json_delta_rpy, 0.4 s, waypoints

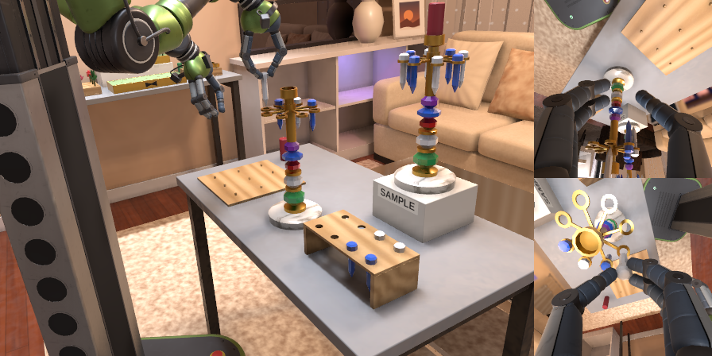R 354 162 371, 0 0 -100, -97 -24 0, 12, tips 0 -16 145, 12 14 147, -12 14 146. L 219 239 269, 31 -14 -94, 42 91 0, 31, tips 0 25 145, 12 -24 147, -12 -24 147. Base. Camera 379 -888 538, -3 92 -39, 100 1 -7

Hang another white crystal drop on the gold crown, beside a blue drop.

{"right": {"position": {"x": 0.4, "y": -0.6, "z": -51.4}, "rotation": {"roll": -0.3, "pitch": 0.6, "yaw": 0.0}, "grip": 0.00, "thumb": {"thumb_x": 0.0, "thumb_y": 9.2, "thumb_z": -3.0}, "index": {"index_x": 0.0, "index_y": -9.2, "index_z": -3.2}, "middle": {"middle_x": 0.0, "middle_y": -7.8, "middle_z": -2.9}}, "left": {"position": {"x": 0.3, "y": 0.2, "z": -0.1}, "grip": 0.24, "thumb": {"thumb_x": 0.0, "thumb_y": -0.2, "thumb_z": 0.4}, "index": {"index_x": 0.0, "index_y": 0.2, "index_z": 0.2}, "middle": {"middle_x": 0.0, "middle_y": -0.1, "middle_z": 0.1}}, "base": {"forward": 0.7, "left": 0.6, "turn_left": 0.0}}
